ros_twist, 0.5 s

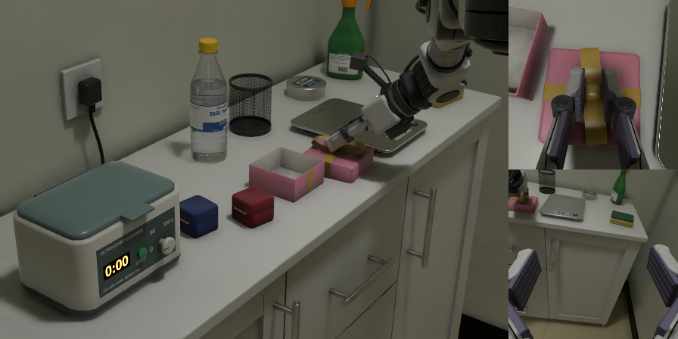R 591 -341 208, 69 72 -7, 71 -67 20, 96. L 758 207 51, 44 61 -66, 81 -59 0, 16. Camera -539 565 646, 89 -15 -44, -15 -99 2

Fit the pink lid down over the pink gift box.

right_twist: {linear: {x: 0.001, y: 0.000, z: 0.000}, angular: {x: 0.00, y: 0.00, z: 0.00}}
right_gripper: {position: 0.096}
left_twist: {linear: {x: -0.016, y: 0.026, z: 0.081}, angular: {x: 0.00, y: 0.00, z: 0.00}}
left_gripper: {position: 0.015}
